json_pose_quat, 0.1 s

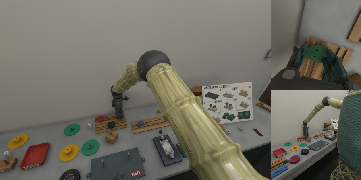R 870 116 34, 0 0 -100, -97 -26 0, 57. Base. Camera 139 -1 737, 84 -1 -54, -2 -100 0
{"arm": {"position": [0.870, 0.116, 0.034], "rotation": [0.000, -0.793, 0.609, -0.001], "gripper": 0.057}, "base": [0.000, 0.000, 0.000]}

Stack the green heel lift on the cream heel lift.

{"arm": {"position": [0.870, 0.116, 0.035], "gripper": 0.049}}
